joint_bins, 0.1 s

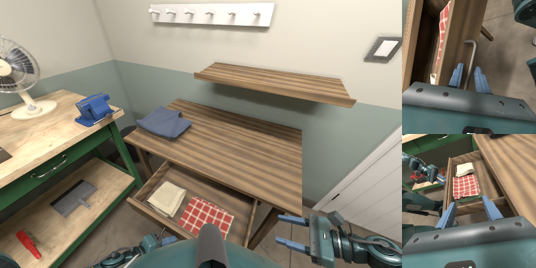R joints -40 63 -1 115 -53 35 -97, 292 -239 843, 37 80 -47, 91 -42 -1, 60. L joints -5 50 -61 102 -22 -6 -23, 273 124 685, 47 -63 -61, -62 26 -74, 27. Torso joints 434. Base. Head 3 40. Camera 114 4 1371, 76 4 -64, 5 -100 0

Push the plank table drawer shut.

128 128 128 128 128 128 128 139 128 128 128 128 128 128 128 1 128 128 128 128 128 128
